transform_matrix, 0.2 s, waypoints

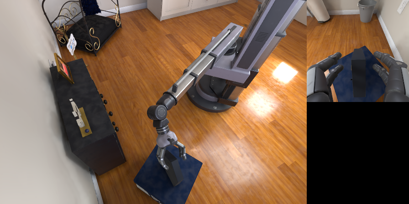R 208 890 440, -54 54 -64, 71 70 0, 78, tips 18 -47 147, 18 47 147, -18 47 147, -18 -47 147. Camera 254 1135 1225, 16 -56 -82, -95 -31 3
matrix: -0.453 0.710 -0.539 0.208 0.458 0.704 0.543 0.890 0.765 -0.001 -0.644 0.440; gripper: 0.078; thumb: 0.018 -0.047 0.147; index: 0.018 0.047 0.147; middle: -0.018 0.047 0.147; ring: -0.018 -0.047 0.147

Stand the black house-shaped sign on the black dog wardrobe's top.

matrix: -0.444 0.710 -0.546 0.208 0.449 0.704 0.551 0.891 0.776 -0.001 -0.631 0.415; thumb: 0.018 -0.047 0.146
